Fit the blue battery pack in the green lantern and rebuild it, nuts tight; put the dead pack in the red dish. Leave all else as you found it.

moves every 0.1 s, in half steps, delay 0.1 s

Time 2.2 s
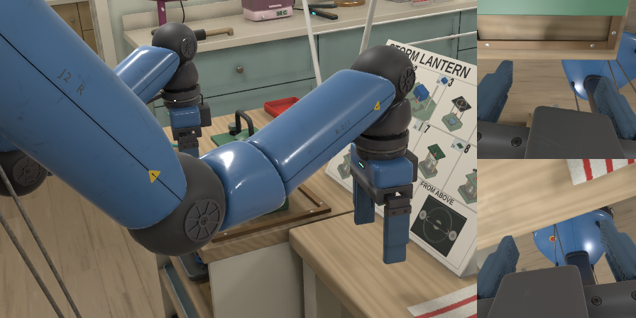C524 R543610420500600500517500401094e482563369 L473610487500600500517500401094e417577436

hold
R496500493
R493500479
R485500458
R478500437
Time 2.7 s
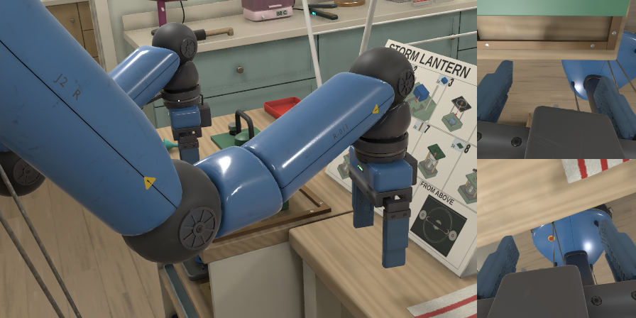C524 R541610416500600500517500401094e480566366 L473610487500600500517500401094e417577436

R470500420
R469500414
R469502414
R471502413
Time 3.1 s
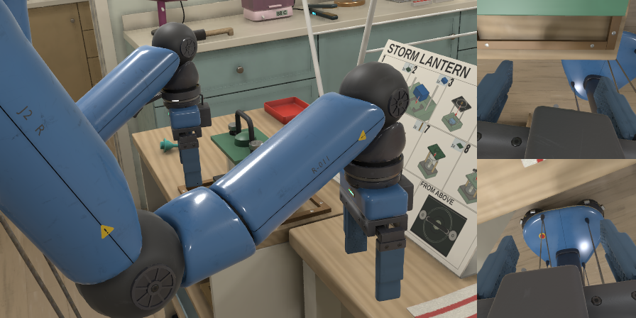C524 R535610397500600500517500401094e470572354 L473610487500600500517500401094e417577436

R471500413
R468500412
R468502412499500498500
R468502412
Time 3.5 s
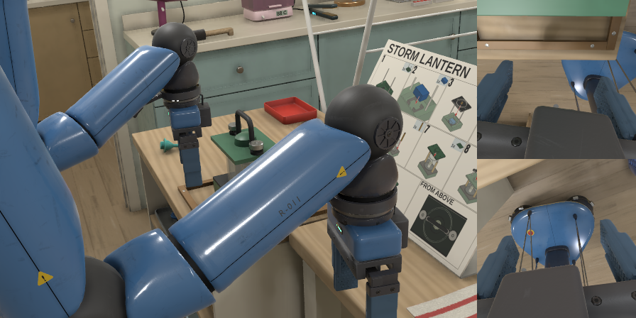C524 R528610378501600501517500401094e459576344 L473610487500600500517500401094e417577436

R468500412499500498500
R469500414
R471502413499500498500
R471502413
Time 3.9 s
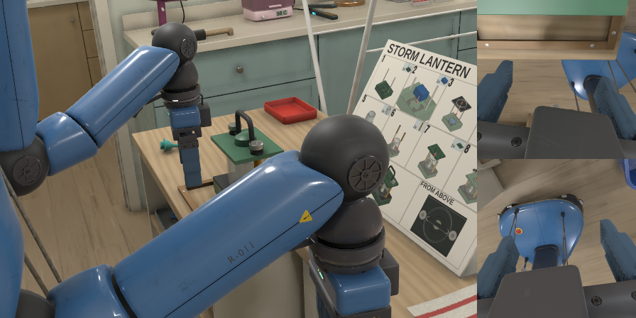C524 R521610358502600501517501401094e446578338 L473610487500600500517500401094e417577436

R469500414498500501500
R469500414
R470502411
R470502411
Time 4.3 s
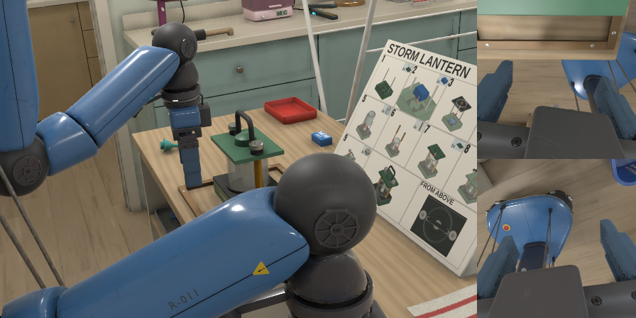C524 R514610339502600501517501402094e437577338 L473610487500600500517500401094e417577436

R472502415497500502500
R471500417
R477500432
R486502455
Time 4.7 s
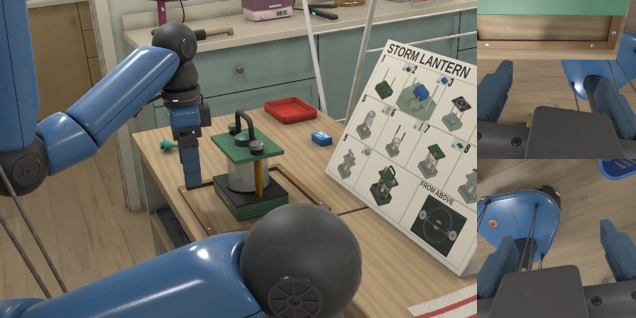C524 R508610321501600501517500402094e433577341 L473610487500600500517500401094e417577436

R493500476
R497500490
hold
hold
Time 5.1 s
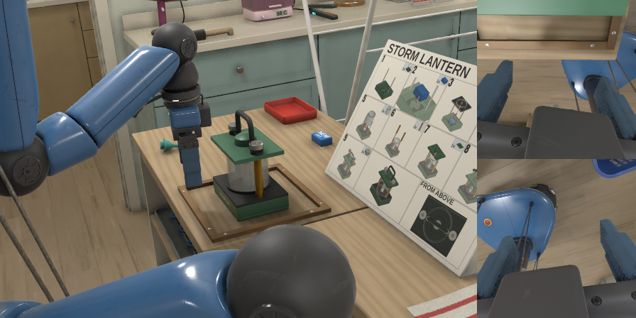C524 R507611318501600500517500402094e433577341 L473610487500600500517500401094e417577436

hold
R502494499 L500494500
R502480499e502482499 L500480500e500482500
R500464500e500464500 L500464500e500464500
R498454501e500456500 L500454500e500456500
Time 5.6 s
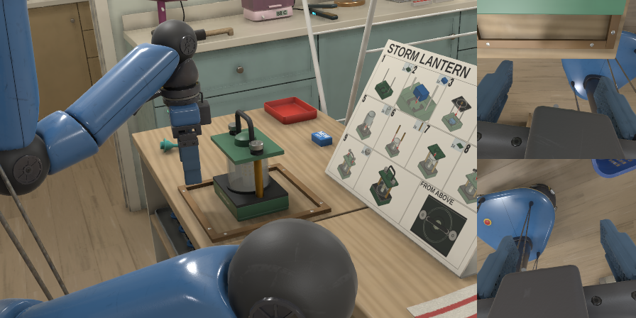C524 R507607318501600500517499402094e434573341 L473607487500600500517500401094e417573436

R498454501e502458499 L499454498e501458502
R500458500e502460499 L500458500e500460500
R500472500e498462501 L500470500e498462497
R500490500e497478502 Le498478497
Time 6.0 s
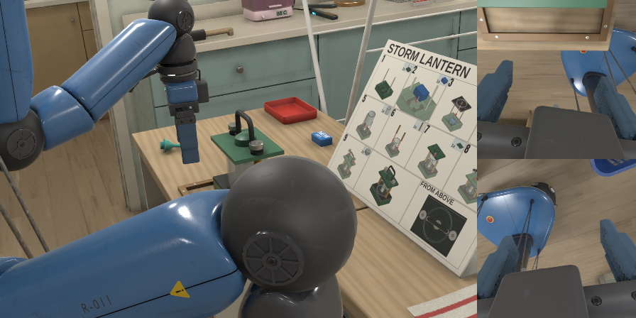C524 R507598318501600500517499402094e434564341 L473597487501600500517500401094e417564436

hold
hold
hold
hold
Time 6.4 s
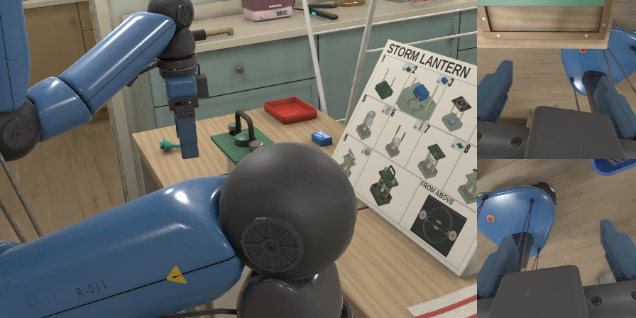C524 R507597318501600500517499402094e433563341 L473597487500600500517500401094e417563436

R500498500
B499503500
B499508499
B498513499
B496517499
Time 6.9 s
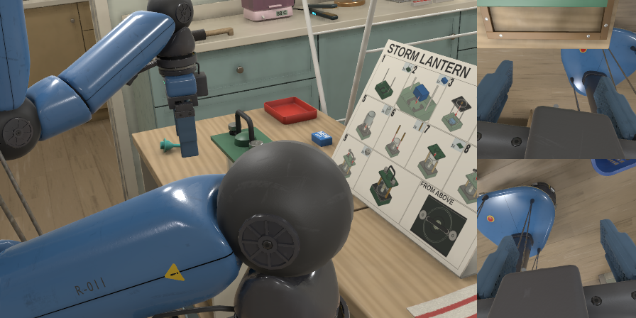C524 R506597320501600500517500401094e432563344 L472596489500600500517500401094e416563439

B495522498
B495527497
B494532497
B493535497
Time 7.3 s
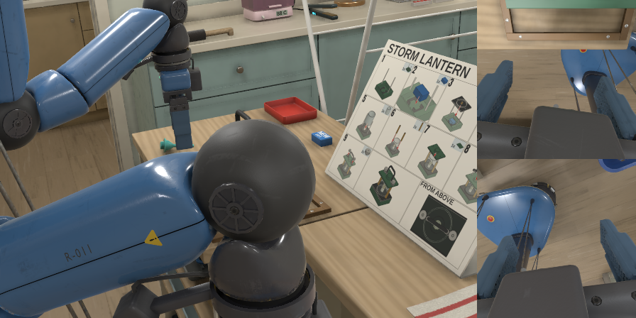C524 R501597331501600500516500401094e428563355 L469596500500600500516500401094e412563450

B493538497
B492542496
B492545496
B491547496
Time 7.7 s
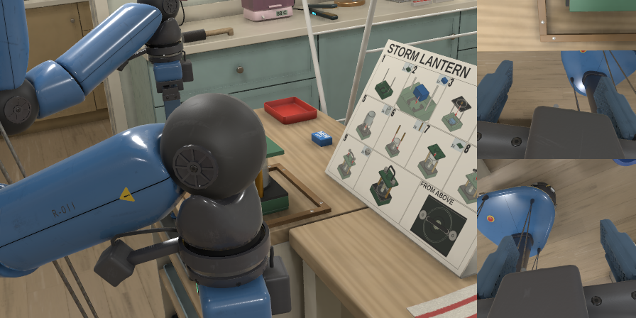C524 R494597348501600500515500401094e421563372 L463596517500600500515500401094e406563467

B491549495
B490551495
B490552496
B490553495
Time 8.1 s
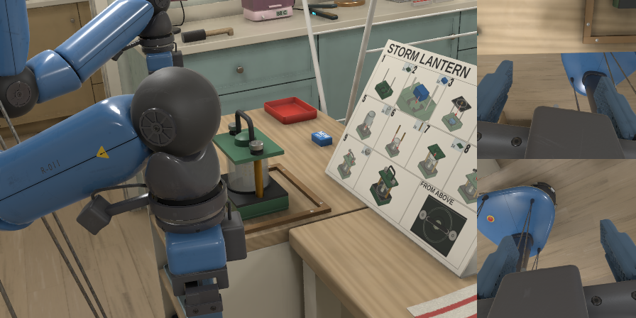C524 R485597369501600500514500401094e413563394 L457597538500600500514500401094e400563489

B490552495
B490552495
B490551496
B491550496
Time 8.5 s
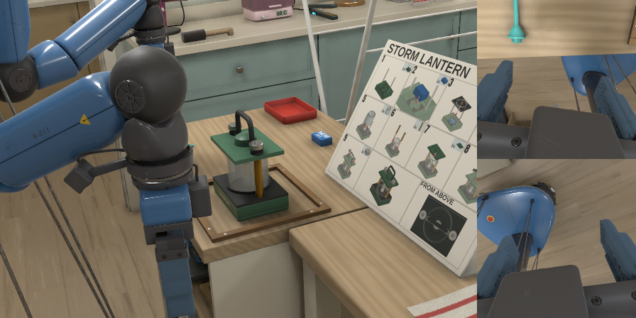C524 R476597390501600500512499401094e404563416 L451597560500600500512500401094e393563511

B491548496
B491546496
B492543496
B493540496
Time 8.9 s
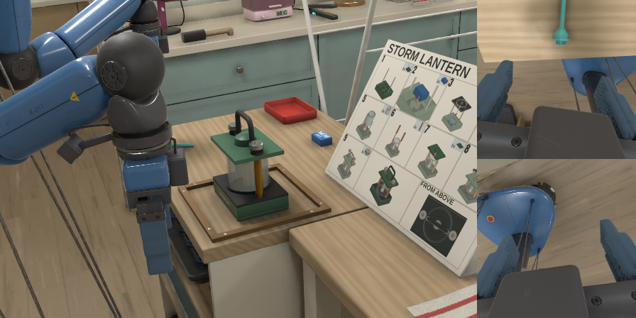C524 R469597409501600499511499401094e397563436 L446597579500600500511500401094e387563531

B493536496
B493532497
B494528498
B496524498
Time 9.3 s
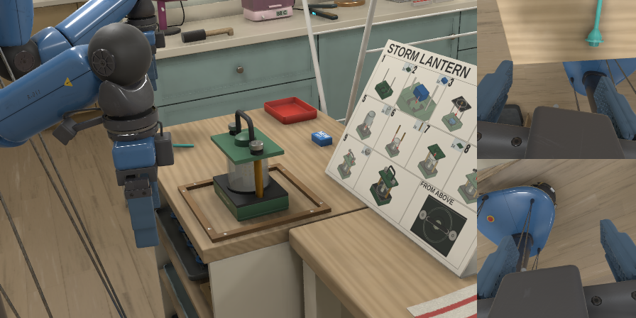C524 R464597421501600499510499401094e394563447 L443597592500600500510500401094e384563543

B497519498
B497515499
B498510499
hold
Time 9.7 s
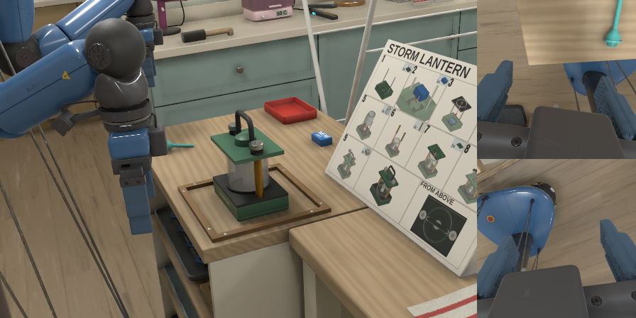C524 R462597429501600499510499400094e390563457 L441597600500600500510500400094e381563552

hold
hold
hold
hold
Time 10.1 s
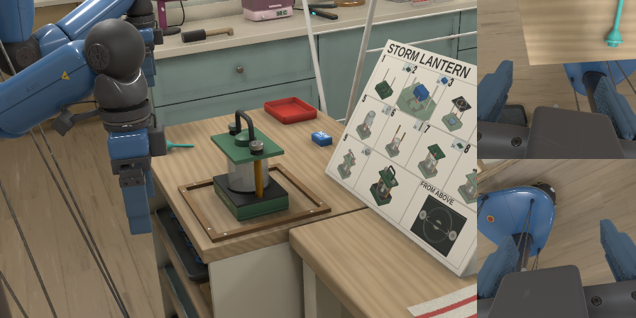C524 R462597428501600500510500400094e390563457 L441596599500600500510500400094e381563552

hold
L505500494500508500500
L514498481502518499500
L521496467502526499500
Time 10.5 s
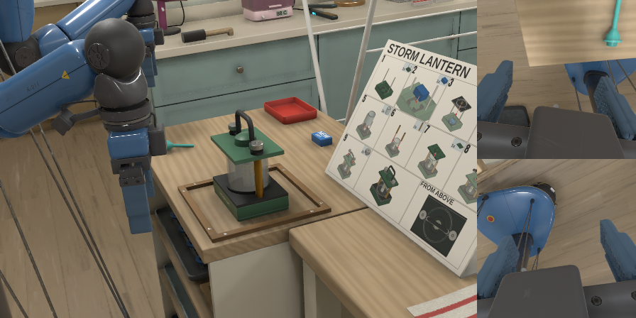C524 R462597429501600499510499400094e390563457 L443596597501600500503500400094e381563553

L525496459502532499500
L527498458501534497500
L528498459499536498500
L528496459499536498500
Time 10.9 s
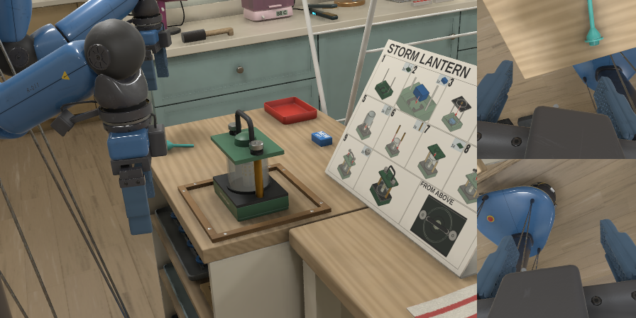C524 R462597428501600500510499400094e390563457 L449596588502600501477501403094e380563554

L529496461499534498500
L531498460501534497500
L530498458502536499500
L527496458500536500500
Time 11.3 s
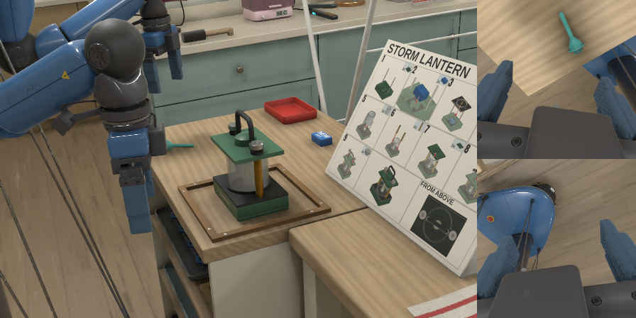C524 R462597429501600499510499400094e390563457 L455595579503600501452503413094e381564557

L527496458499534498500
L530496458501534497500
L528496459501536497500
L528498459499536498500
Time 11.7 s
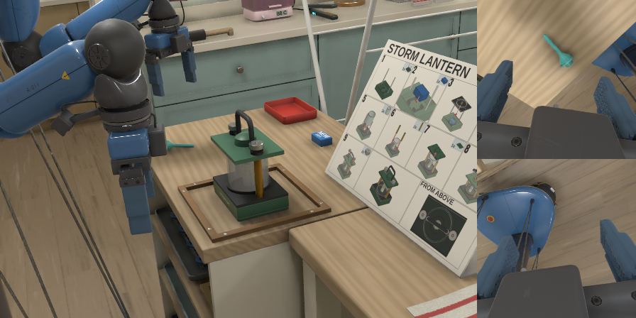C524 R462597428501600500510499400094e390563457 L461594570504600501430504429094e385564559

L528498459499534498500
L528496459502534499500
L530496458502536499500
L530496458499536498500
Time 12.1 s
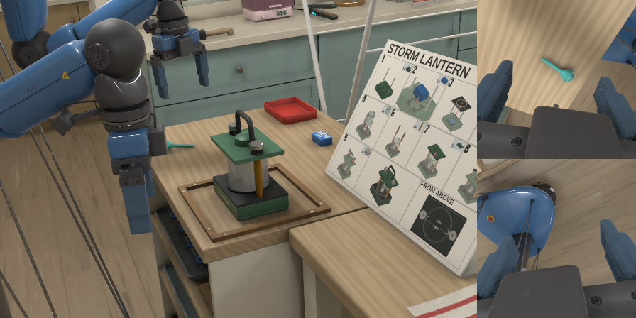C524 R462597429501600500510499400094e390563457 L468594560505600500413505451094e390564560

L528496459499534498500
L528496459502534499500
L528496459502536499500
L528498459500536500500
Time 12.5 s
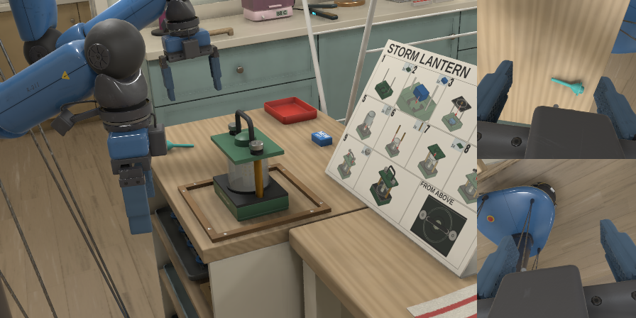C524 R462597429501600500510499400094e390563457 L474593551506600500403506476094e397564559

L530498458500534500500
L530496458500534500500
L528496459500536500500
L528496459502536499500
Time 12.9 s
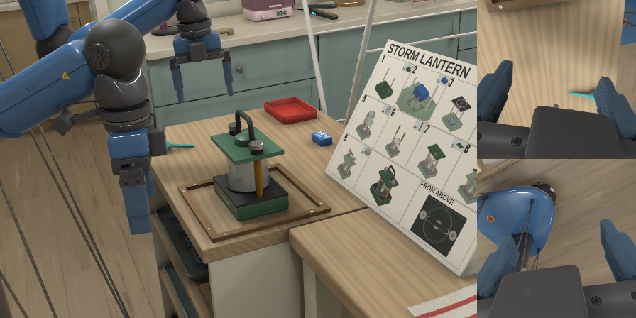C524 R462597428501600500510499400094e390563457 L481593542505600499400505503094e404563557

L528496459503534501500
L528496459501534502500
L528496459501534502500
L528496459501534502500
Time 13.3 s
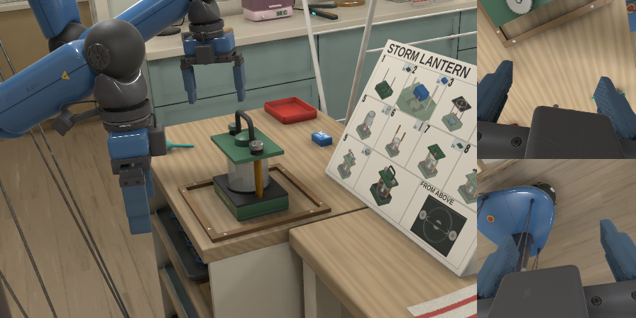C524 R462597428501600500510499400094e390563457 L487592533504600499405504530094e413561554

L528496459501534504500
L524498467501528504500
L516498477501520502500
L507498488500510500500
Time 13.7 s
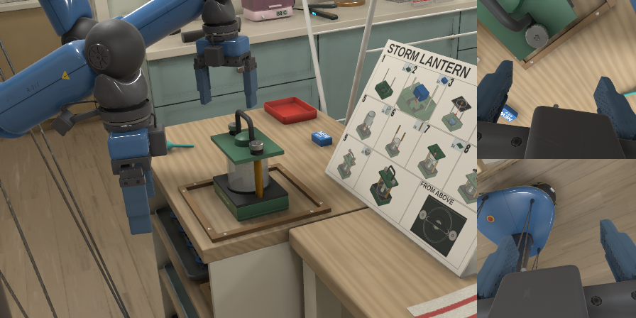C524 R462597428501600500510499400094e390563457 L492592525501600500413501550094e420559550

L502498496499504498500
hold
hold
L502506489500500500460
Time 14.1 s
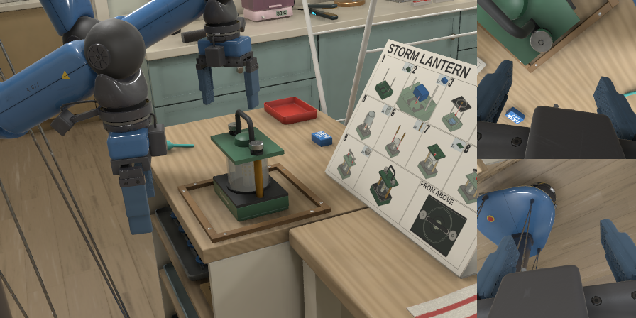C524 R462597429501600500510499400094e390563457 L492592525502600499414502551094e420559550

L508516476501500502460
L512526468501500502460
L514534467501500502500
L507530478501500502460
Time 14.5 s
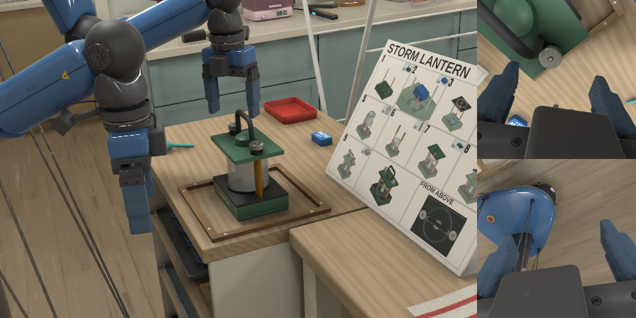C524 R462597428501600500510499400094e390563457 L495597519500600500414500552067e422558547

L501522494500500500469
L498518501
L498514501
hold
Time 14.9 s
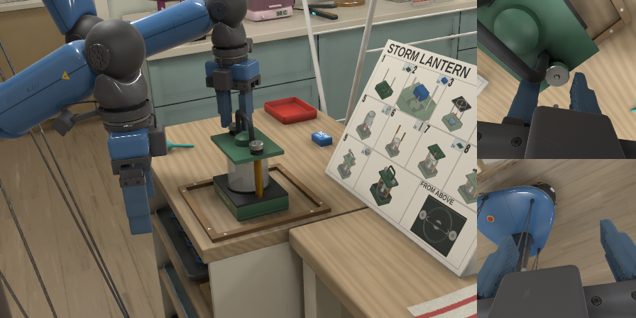C524 R462597429501600500510499400094e390563457 L495601518500600500414500552036e422558547

hold
L500500500500500500478
hold
hold
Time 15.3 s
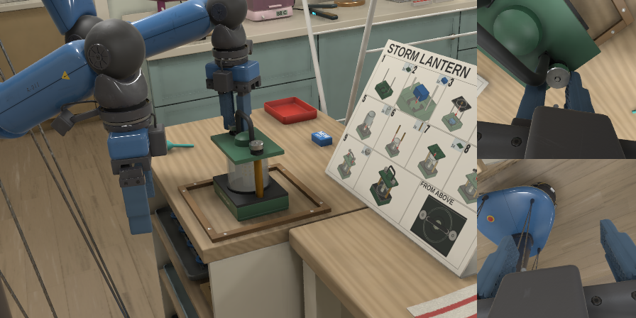C524 R462597428501600500510499400094e390563457 L495602518500600500414500552024e422558547

hold
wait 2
L496500501500450500500
L492500503498400501500
L489500502498384501500
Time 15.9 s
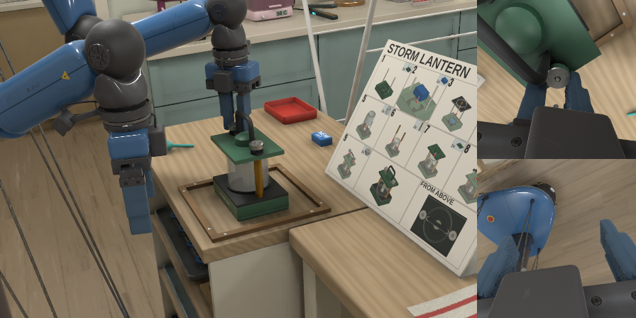C524 R462597429501600500510499400094e390563457 L494602518500600500404500527024e421558547

L490500500500384500500
L491500497500384500500
L492500496500384500500
L494500495500384500500
